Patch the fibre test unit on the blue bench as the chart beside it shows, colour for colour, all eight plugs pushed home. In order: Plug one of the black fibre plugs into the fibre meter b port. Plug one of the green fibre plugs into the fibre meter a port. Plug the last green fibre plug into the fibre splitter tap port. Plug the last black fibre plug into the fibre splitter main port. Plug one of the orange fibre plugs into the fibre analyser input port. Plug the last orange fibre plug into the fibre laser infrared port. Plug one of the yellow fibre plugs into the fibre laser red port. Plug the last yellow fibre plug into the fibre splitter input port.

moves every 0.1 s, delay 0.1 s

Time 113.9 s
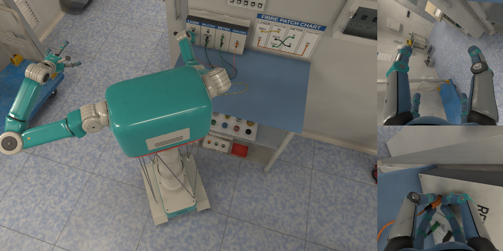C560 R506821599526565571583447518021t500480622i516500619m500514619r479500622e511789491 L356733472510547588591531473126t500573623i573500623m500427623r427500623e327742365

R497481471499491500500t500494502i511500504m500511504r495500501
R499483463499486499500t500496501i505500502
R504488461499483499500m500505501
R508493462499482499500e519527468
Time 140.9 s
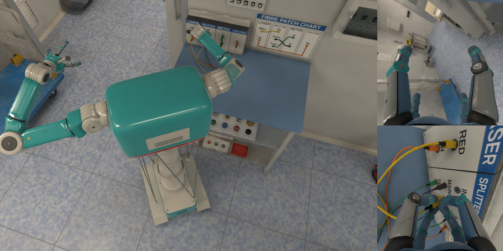C560 R528806582523576561585453526006t500485620i506500616m500505616r487500620e561782495 L356733472510547588591531473126t500573623i573500623m500427623r427500623e327742365

R501499502m500492495r518499488
Rr518499488
hold
R500498500501501500500
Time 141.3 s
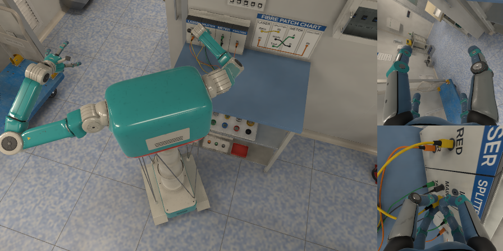C560 R529806583523576561585453526006t500485620i507500616m500505616r487500620e561781496 L356733472510547588591531473126t500573623i573500623m500427623r427500623e327742365

R502497507504503499500
R505497513507504498500
R505498514506503499500
R504499511t500512493r518499488
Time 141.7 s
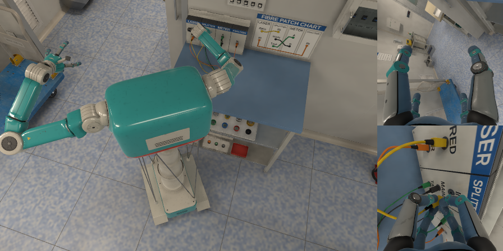C560 R530805587527571565585450519006t500485620i507500616m500505616r487500620e559781496 L356733472510547588591531473126t500573623i573500623m500427623r427500623e327742365

R503498509r518499488
R502498507r518499488
R501498506r518499488
R501499505r518499488
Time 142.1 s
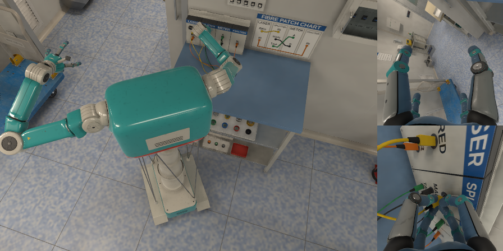C560 R531805591527570566585450518006t500485620i507500616m500505616r487500620e558780498 L356733472510547588591531473126t500573623i573500623m500427623r427500623e327742365

Rt500513492i489500492m500490493r520499487
Rt500515491i486500490m500487491r523499484
Rt500517489i483500487m500484488r526499481
Rt500518488i482500486m500483486r528499479
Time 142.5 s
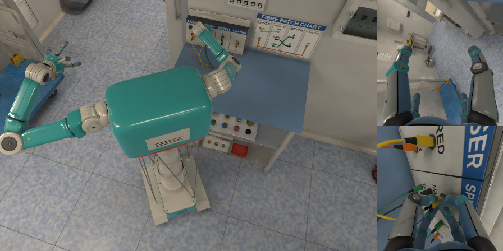C560 R531805592527570566585450518005t500486620i506500616m500505616r487500620e558780498 L356733471510547588591531473126t500573623i573500623m500427623r427500623e327742365

R502498502r528499479
R502499505501500499500r528499479
R503500508502500499500
R503501509504500499500
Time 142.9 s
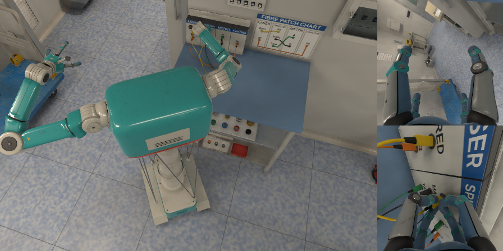C560 R531805592528570566584450518005t500486619i506500616m500504615r487500620e557780498 L356733471510547588591531473126t500573623i573500623m500427623r427500623e327742365

R504501510505500499500
R504501511505500499500
R503501508504500499500
R502500506
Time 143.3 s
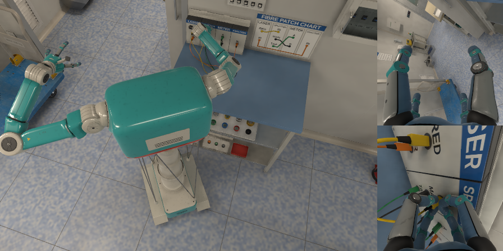C560 R532805593529566569584448515004t500487619i506500616m500504615r486500620e558781498 L356733471510546588591531473126t500573623i573500623m500427623r427500623e327742365

R501500502
R500499499
R500499496
R500499496
